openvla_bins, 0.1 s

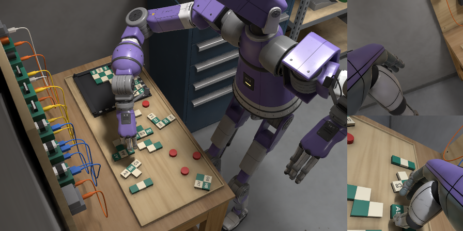R -154 96 1459, -2 63 78, 9 77 -63, 34, tips 15 22 125, 24 71 125, 7 71 126, -10 40 66. L 328 110 986, -2 63 78, 76 -49 42, 96, tips 15 12 123, 21 -106 124, 4 -106 125, -13 -107 122. Base. Camera 1260, 2 -63 -77

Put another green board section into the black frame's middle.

137 146 116 129 119 116 90 128 128 128 128 128 128 128 128 128 128 128 128 128 128 128 128 128 128 255 128 128 128 128 128 128 128 128 128 128 128 128 128 128 128
